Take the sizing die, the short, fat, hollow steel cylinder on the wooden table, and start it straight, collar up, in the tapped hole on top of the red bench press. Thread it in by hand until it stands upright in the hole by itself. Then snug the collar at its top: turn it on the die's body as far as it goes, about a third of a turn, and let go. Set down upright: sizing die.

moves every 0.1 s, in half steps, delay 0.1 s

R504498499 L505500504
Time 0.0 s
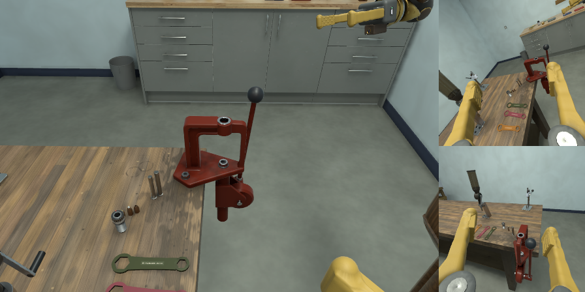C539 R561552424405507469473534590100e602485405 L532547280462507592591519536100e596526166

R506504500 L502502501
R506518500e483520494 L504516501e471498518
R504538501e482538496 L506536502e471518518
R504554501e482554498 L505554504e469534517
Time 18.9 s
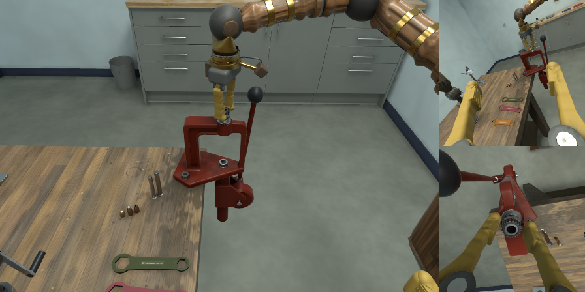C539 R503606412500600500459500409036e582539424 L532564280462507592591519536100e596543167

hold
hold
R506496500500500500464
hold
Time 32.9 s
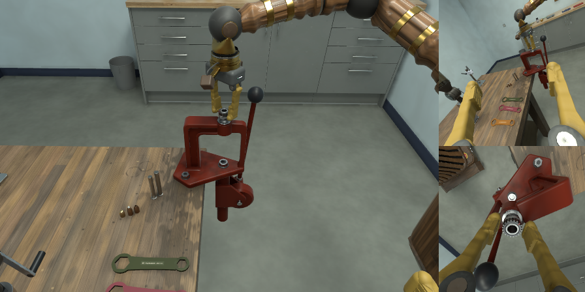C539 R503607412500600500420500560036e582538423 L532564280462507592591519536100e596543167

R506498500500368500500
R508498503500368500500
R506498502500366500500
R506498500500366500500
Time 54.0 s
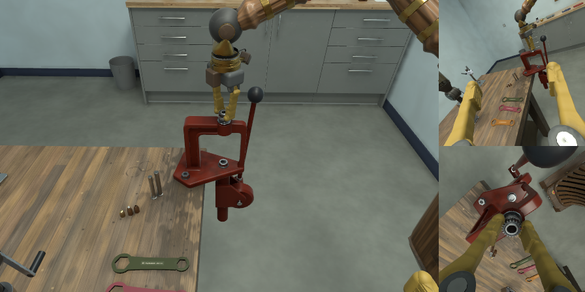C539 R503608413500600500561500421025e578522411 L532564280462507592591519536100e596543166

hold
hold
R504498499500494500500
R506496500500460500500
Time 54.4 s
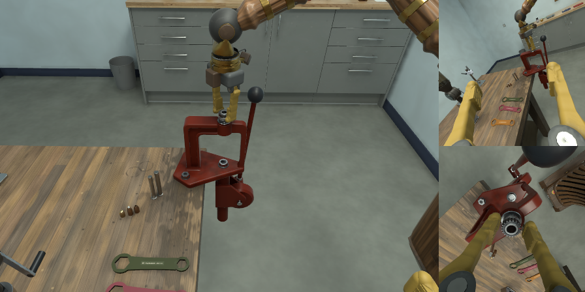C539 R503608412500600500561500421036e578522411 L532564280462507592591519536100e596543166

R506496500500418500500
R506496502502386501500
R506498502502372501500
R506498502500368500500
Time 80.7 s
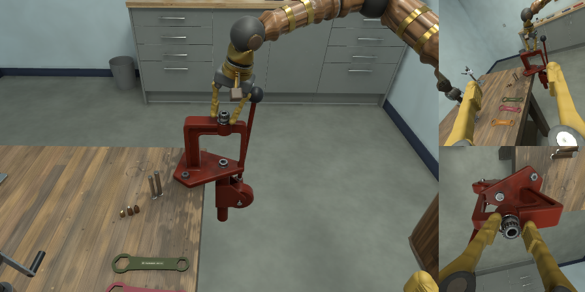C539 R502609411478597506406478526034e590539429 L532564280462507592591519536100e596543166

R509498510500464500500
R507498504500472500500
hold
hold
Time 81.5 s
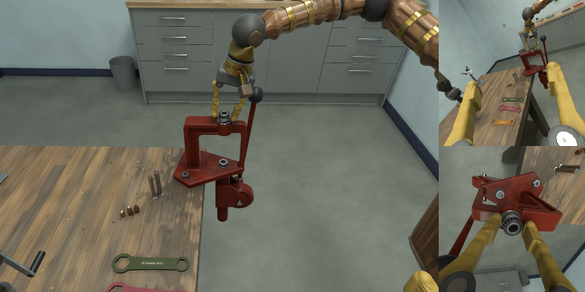C539 R503609413478597501403477505034e592542431 L532564280462507592591519536100e596543166

R506498500500462500500
R506498500500460500500
R506498500500458500500
R506498500500458500500
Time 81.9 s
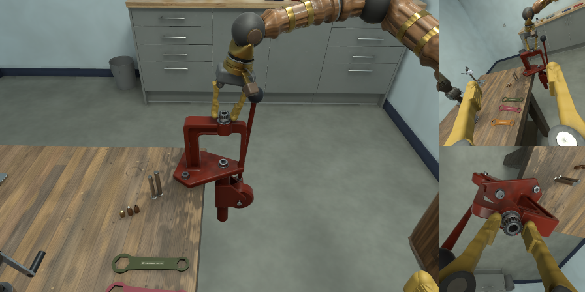C539 R503609413478597497403477487034e593543431 L532564280462507592591519536100e596543166

R506498500500458500500
R506496500500458500500
R506498500500458500500
R506498500500460500500
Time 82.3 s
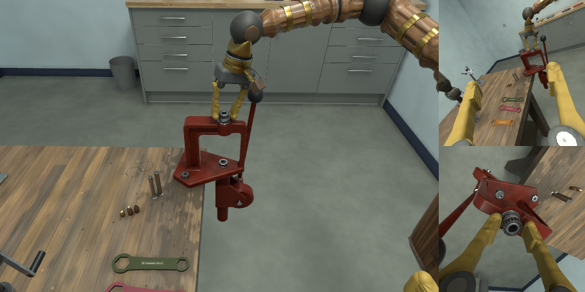C539 R503609413479597491410477463034e593544431 L532564280462507592591519536100e596543166

R506498500500472500500
hold
R506498500
R506496500500500500466
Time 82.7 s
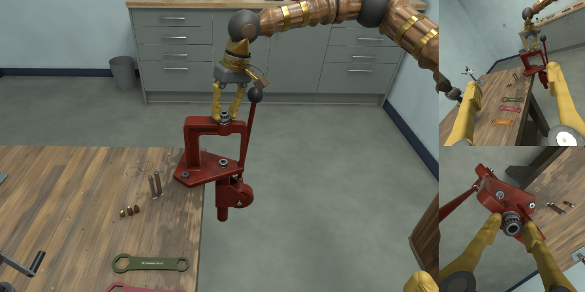C539 R503609413481597488418477447034e592545431 L532564280462507592591519536100e596543166

hold
hold
R504496499
hold
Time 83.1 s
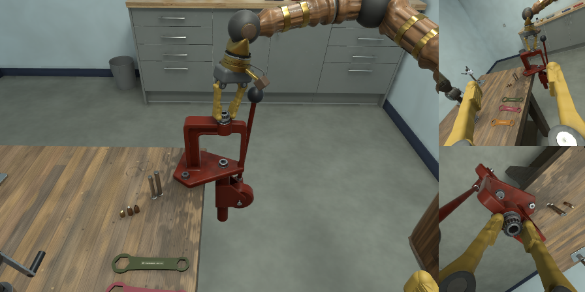C539 R503609413481597487418477447027e592545431 L532564280462507592591519536100e596543166

R509496492
R513496486500498500500
R516496484500484500500
R518496483500470500500
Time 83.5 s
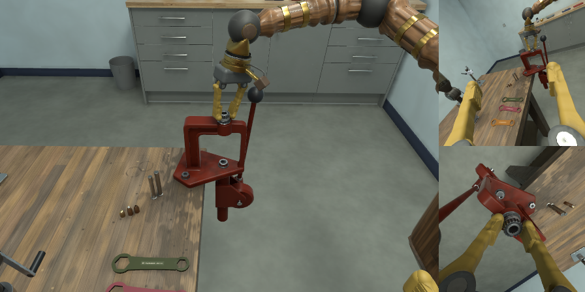C539 R503609413481597488418477447027e592545432 L531564280462507592591519536100e596543166

R518496485498460499500
R520496486498456499500
R519496487498454499500
R518496491498456499500
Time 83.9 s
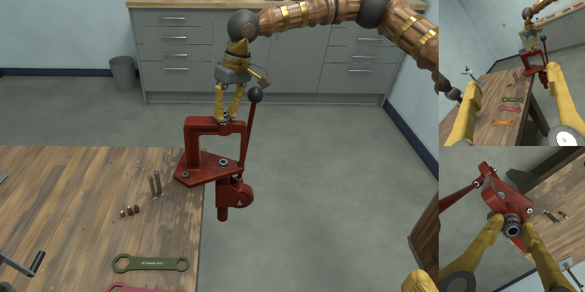C539 R503609412483598485430478433027e592546432 L531564280462507592591519536100e596543166

R515496494498468499500
R510496497498482499510
R508496496498492499507
hold
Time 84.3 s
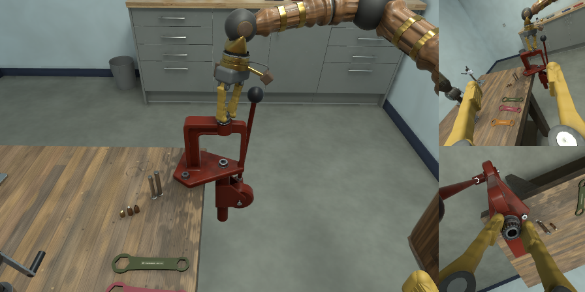C539 R504609412487597482444478420027e591546431 L531564280462507592591519536100e596543166

hold
hold
R501498504500488500500
R497498509500474500500
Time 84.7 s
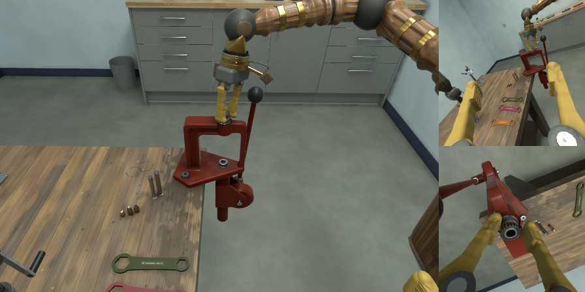C539 R504609411487597481445477420034e591546431 L532564280462507592591519536100e596543166

R495498509500466500500
R501498504500464500500
R504498501500474500500
hold
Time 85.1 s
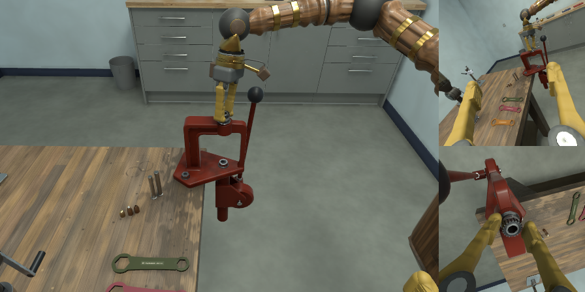C539 R502609412490597479459477412034e588546430 L531564280462507592591519536100e596543166

hold
hold
hold
R506496500500516500500
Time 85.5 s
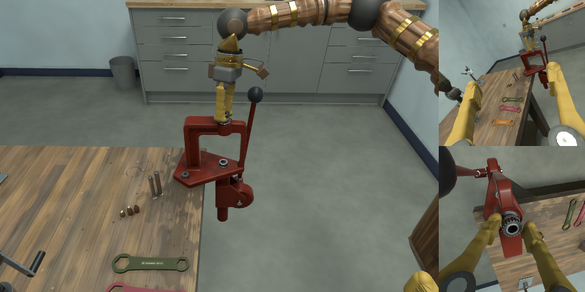C539 R502609412492597479465477409034e587546429 L532564280462507592591519536100e596543166

R506496500500530500500
R508496503500540500500
R508498503501544498500
R506498502500546500500
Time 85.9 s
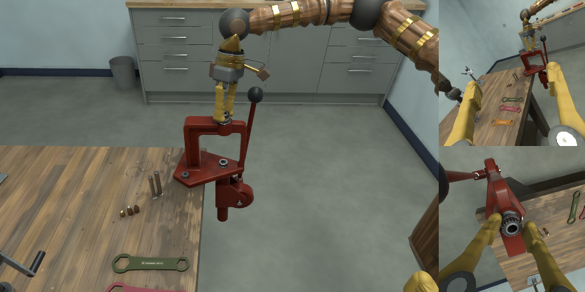C539 R502609412489597480453477415034e588546430 L532564280462507592591519536100e596543166

R506498500500546500500
R506496502502546501500
R508498503500546500500
R508496503500546500500
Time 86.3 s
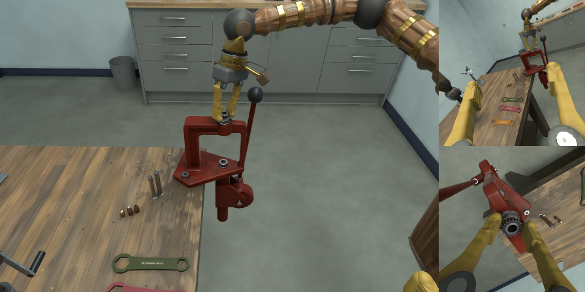C539 R502609412484597484432477430034e591546431 L532564280462507592591519536100e596543166

R508498501500546500500
R508498503500546500500
R506496500500546500500
R506498502500546500500
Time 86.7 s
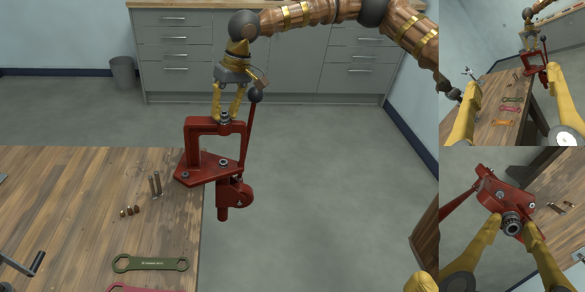C539 R503609413480597489416477451034e592545431 L532564280462507592591519536100e596543166

R506498502500546500500
R508496503500546500500
R508498501500544500500
R508496501500544500500
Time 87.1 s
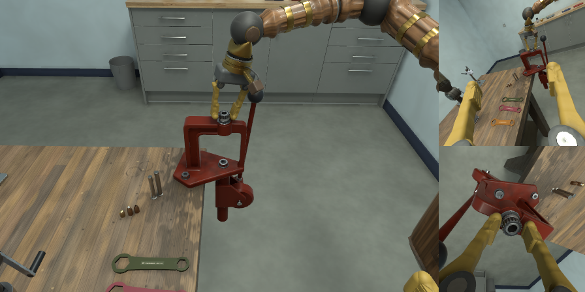C539 R502609413478597494406477475034e593544431 L532564280462507592591519536100e596543166

R508496503500546500500
R508498503501546498500
R508498503500546500500
R508498503500546500500
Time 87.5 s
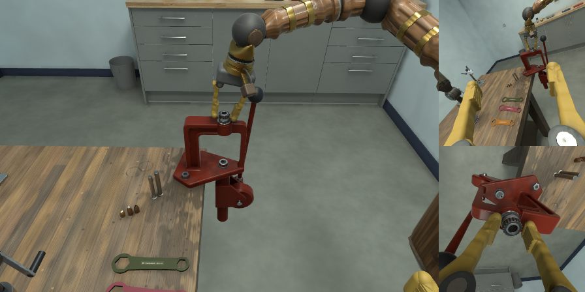C539 R503609413477597500403477501034e593542431 L532564280462507592591519536100e596543166

R508496501500546500500
R508496501500546500500
R506496502500546500500
R506498502500546500500
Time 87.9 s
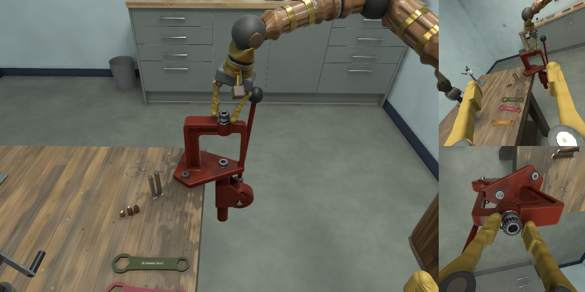C539 R503609413478597506406477527034e591540429 L532564280462507592591519536100e596543166

R506498502500544500500
R508498501500546500500
R508496501502542501500e449478464
R508496501503530499500
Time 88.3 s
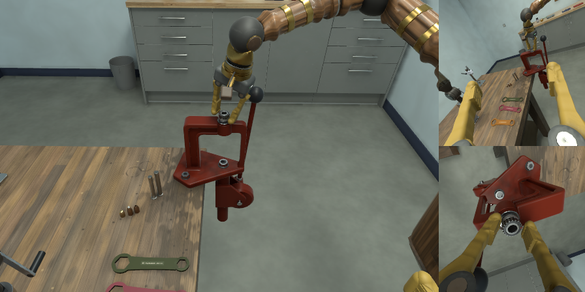C539 R503609413480597511417477551034e589537428 L532564280462507592591519536100e596543166

hold
R508498503500506500500
R507498504500502500466
hold
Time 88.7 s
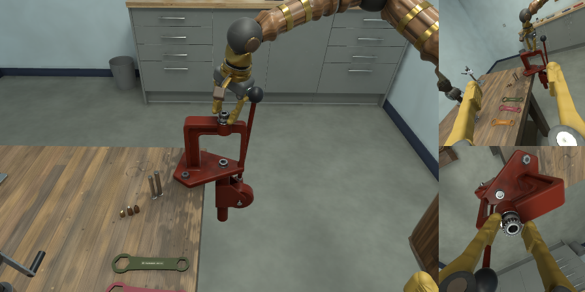C539 R503609413482597515424477561034e588535426 L532564280462507592591519536100e596543166

R506498502
hold
R504496501
R498496495
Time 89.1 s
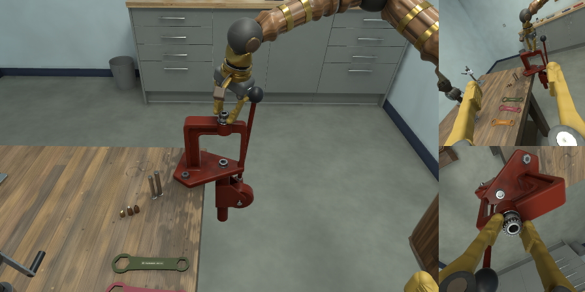C539 R503609413483597514424477561027e588535426 L532564280462507592591519536100e596543166

R494496487500498500500
R493496485499486502500
R493496485499472502500
R495496484499462504500
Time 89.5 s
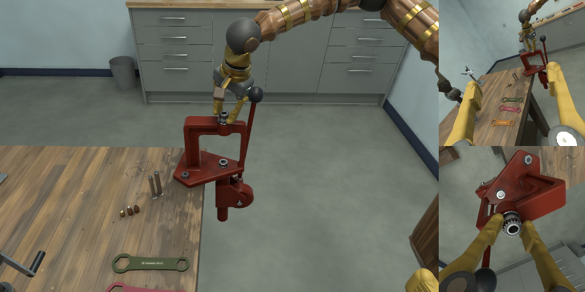C539 R503609412483598514422478558028e587535425 L532564281462507592591519536100e596543166

R496496486499456504500
R499496485499454504500
R500496487499456502500
R503496492499468502500
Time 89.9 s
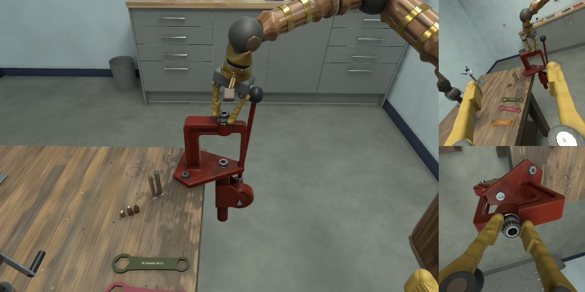C539 R502609412480598509410478538027e588537427 L532564281462507592591519536100e596543167

R503496497499482502510
R504496499499492502507
hold
hold
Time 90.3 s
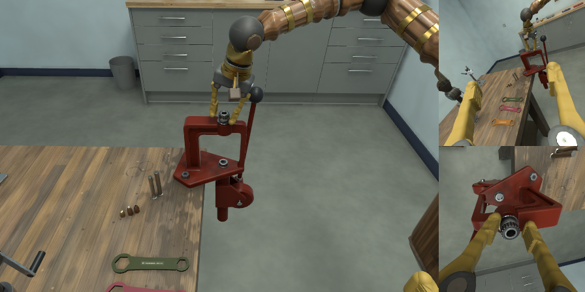C539 R502609411479598507407478528034e590538428 L532564280462507592591519536100e596543167

R508498503499498502500
R508498507500486500500
R510498514500474500500
R510498514500466500500
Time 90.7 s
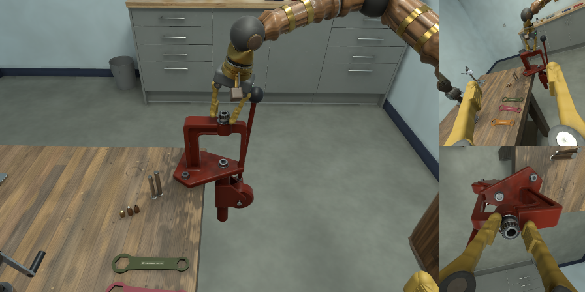C539 R502609411478597505406478524034e590539428 L532564280462507592591519536100e596543166

R509498510500464500500
R507498504500474500500
hold
hold
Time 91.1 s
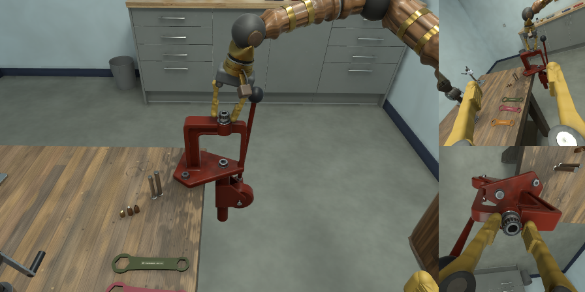C539 R503609413477597501403477507034e592541430 L532564280462507592591519536100e596543166

hold
R508496501
hold
R508496501502492501500
R508498501502478501500
R506498500500466500500
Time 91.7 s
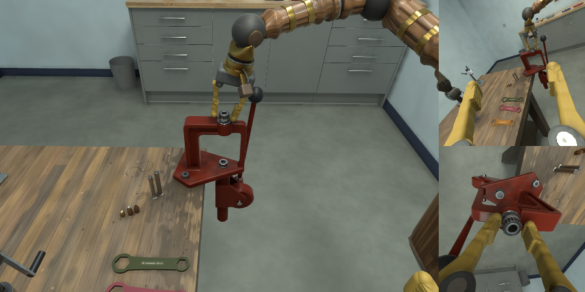C539 R503609413477597501403477505034e592541430 L532564280462507592591519536100e596543166

R506498502500460500500
R506498502500460500500
R506498500500458500500
R506498500500458500500
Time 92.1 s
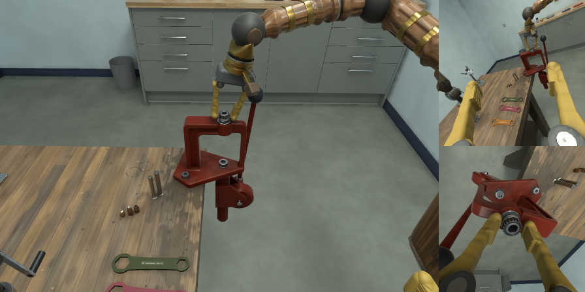C539 R503609413477597496404477484034e593543431 L532564280462507592591519536100e596543166

R506498500500458500500
R506498500500458500500
R506498500500458500500
R506498500501466498500
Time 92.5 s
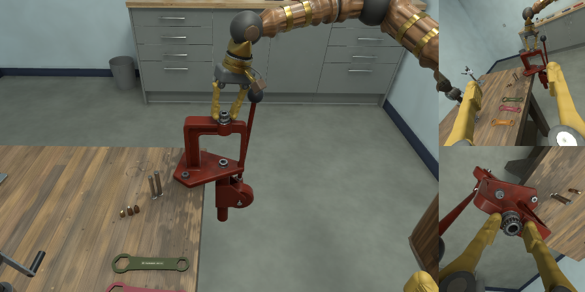C539 R503609413479597491411477460034e593544431 L532564280462507592591519536100e596543166

hold
R506496500500490500500
hold
R506498500500500500466
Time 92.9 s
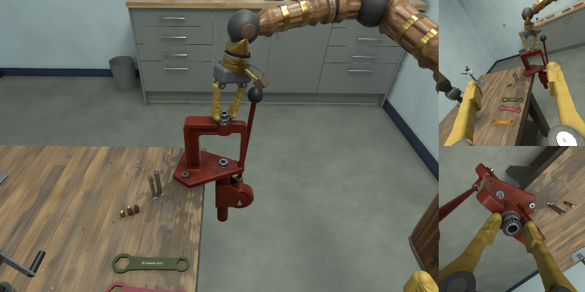C539 R502609412481597488418478447034e592545431 L532564280462507592591519536100e596543166

R506498500
hold
hold
R508496496
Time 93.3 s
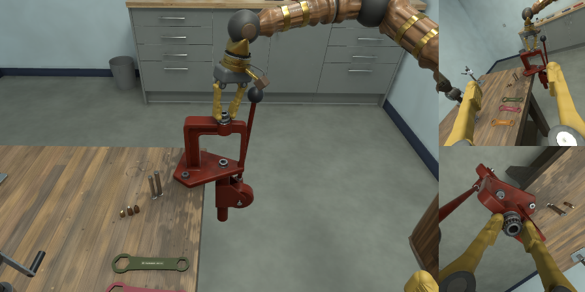C539 R503609413481597488418478447027e592545431 L532564280462507592591519536100e596543166

R513496487
R516496484500492500500
R517496482500478500500
R518496483498464499500
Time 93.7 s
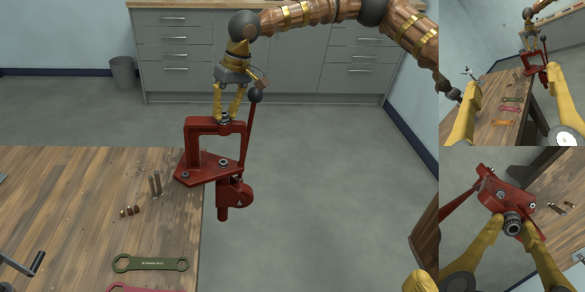C539 R503609413481598489418478447027e592545431 L531564281462507592591519536100e596543166

R518496485498456499500
R517496487498454499500
R518496489498454499500
R515496493498462499500
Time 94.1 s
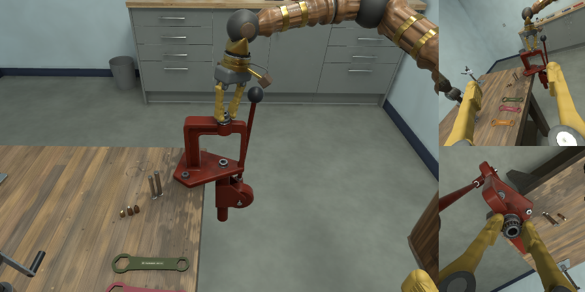C539 R504609412484598485432478430027e592545431 L531564281462507592591519536100e596543166

R510496495
R508496496498488499510
R508496496498496499508
hold
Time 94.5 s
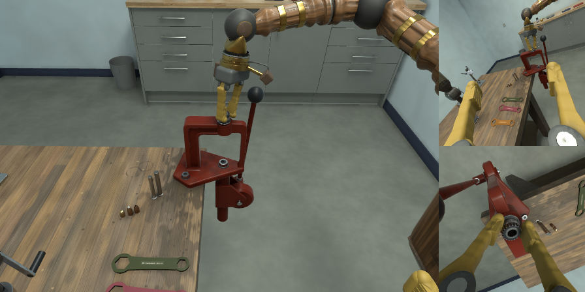C539 R504609411487598482444478420027e591546431 L532564280462507592591519536100e596543166

hold
R502498505500492500500
R497498508500480500500
R495498509500468500500
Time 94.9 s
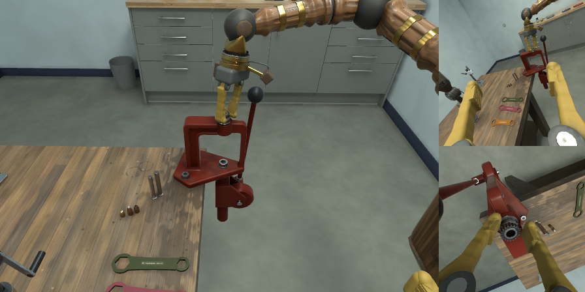C539 R504609411487597481445478419034e590546431 L532564280462507592591519536100e596543166

R498498506500464500500
R501498503500468500500
hold
hold
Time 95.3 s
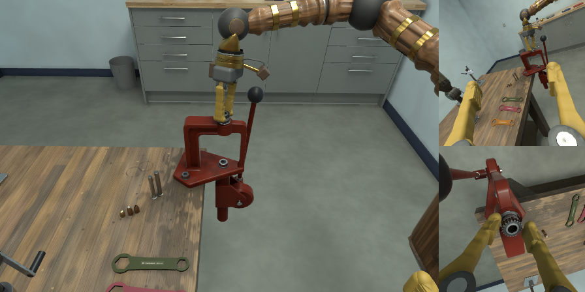C539 R502609412491597479461478411034e587546429 L532564280462507592591519536100e596543166

hold
hold
R508480501505502504517
R508462501510502508531
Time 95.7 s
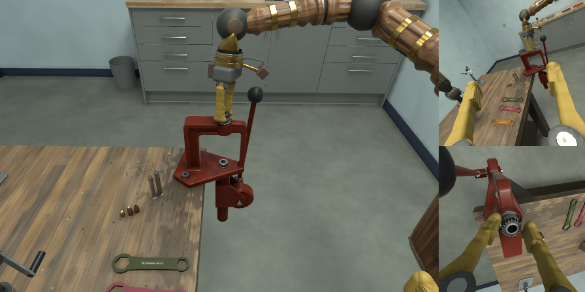C539 R502609412492597479465478409034e587546429 L532564280462507592591519536100e596543166

R510436501519504513500
R513420500525506515525
R520404496530506519500
R527398494531508519518
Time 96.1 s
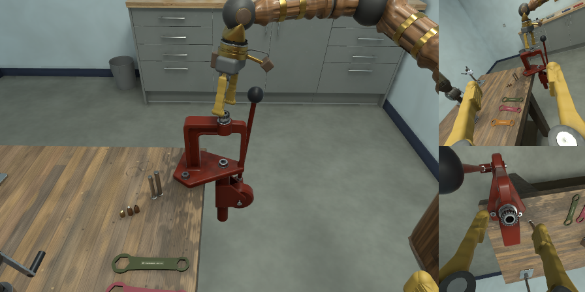C539 R503600412485598488464483408076e591543430 L532564280462507592591519536100e596543167

R535404491530508519500
R539416490526506515508
R537436489521504513500
R533454490516504510500
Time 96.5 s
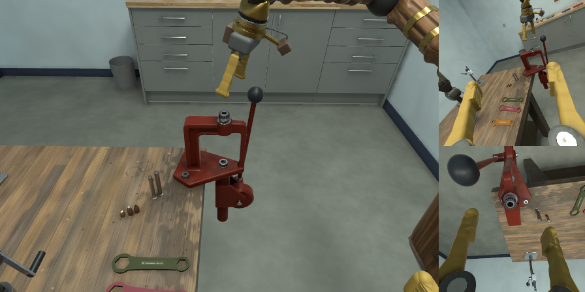C539 R507584411474596506462495408100e598539431 L532564280462507592591519536100e596543167

R523474495
hold
R508496501502500501500
R506498500
